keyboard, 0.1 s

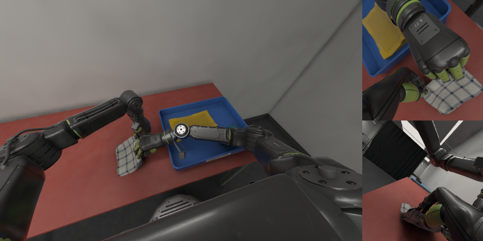R -186 538 224, -60 78 -18, -74 -63 -24, 0, tips 15 36 125, 23 51 126, 5 51 126, -13 49 123, -28 48 110. L -224 538 322, -60 77 -20, -74 -63 -24, 0, tips 17 -46 124, 20 -60 126, 4 -57 127, -13 -50 122, -28 -53 109. Base. Camera 607, 0 78 62, 100 0 0

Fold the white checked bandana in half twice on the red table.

R> a1 f2 i1 l3 x1 L> f3 i1 l3
